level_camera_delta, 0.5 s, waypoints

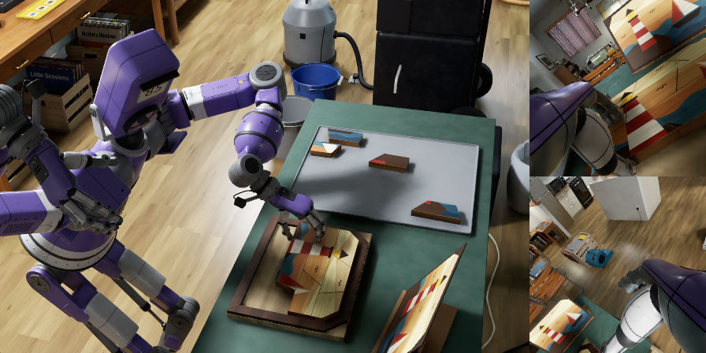R -277 648 859, 75 57 32, 13 35 -93, 96, tips 15 -12 123, 21 106 124, 4 106 125, -13 107 122. L 50 1104 1247, 24 97 -8, -92 25 30, 61, tips 15 -8 124, 24 -84 126, 6 -84 125, -10 -41 60. Base. Camera 1151, -3 59 81, 100 4 0

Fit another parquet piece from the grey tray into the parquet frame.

R500500499500500500500 L501470502500500500504t500501500i500496500m500497500r500501505 B500500500
